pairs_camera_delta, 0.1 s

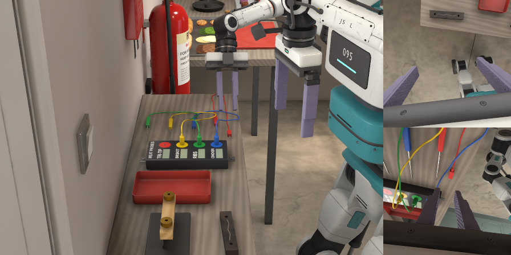R 111 -64 1823, 2 99 -12, 100 -1 7, 31. L 217 -23 1272, 2 89 46, -26 -44 86, 128. Base. Camera 865, -2 -89 -46

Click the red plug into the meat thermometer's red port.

R: position x=+3 y=+16 z=+17 rotation rx=-8.9 ry=+2.3 rz=-0.8 | L: position x=+0 y=+0 z=+0 rotation rx=-0.1 ry=+0.0 rz=+0.0 | base forward=+0 left=+0 turn_left=+0.0
